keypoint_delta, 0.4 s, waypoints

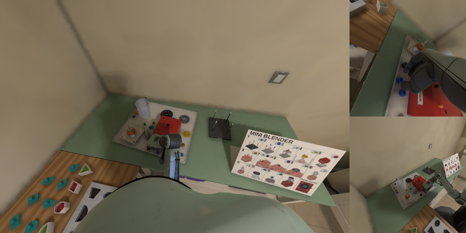R -113 717 334, 5 99 9, -87 0 50, 26, tips 20 34 149, 31 78 150, 8 79 150, -14 49 80. Base. Head -29 49. Camera 779, 0 76 65, 100 0 0

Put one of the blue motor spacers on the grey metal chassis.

R500539499504499499496499503t500499500i500499500m500500500r500499500 B500500500
